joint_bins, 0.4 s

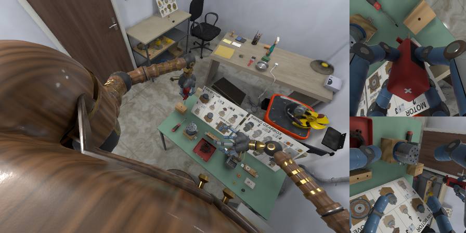R joints 74 55 -122 104 99 -45 -29, 501 -86 294, -2 79 -61, 70 45 55, 116, tips 0 -68 179, 67 0 179, 0 68 179, -67 0 179. L joints 51 57 -89 86 59 -88 -66, 709 296 332, -2 -3 -100, 18 98 -3, 35, tips 0 29 178, 28 -2 177, -2 -25 177, -26 1 178. Torso joints 731. Base. Camera 94 34 1137, 41 25 -88, 51 -86 0

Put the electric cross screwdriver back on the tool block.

128 128 128 128 128 128 128 152 128 128 128 128 128 128 128 128 128 128 128 128 119 122 126 90 125 151 102 25 128 128 128 129 127 128 127 128 128 128 129 128 128 128 128 128
